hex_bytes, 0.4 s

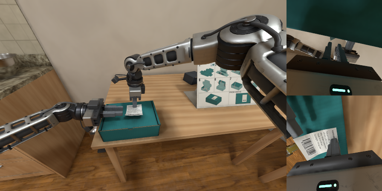R -43 324 363, -5 100 0, -12 -1 99, 0. L -97 286 284, 99 10 12, -12 0 99, 18. Base. Head -7 36. Camera 1200, 0 59 81, 100 0 0

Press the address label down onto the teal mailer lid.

80774A8047F57F8802B8672B7173CA7F580A7E9BC7800800800800800
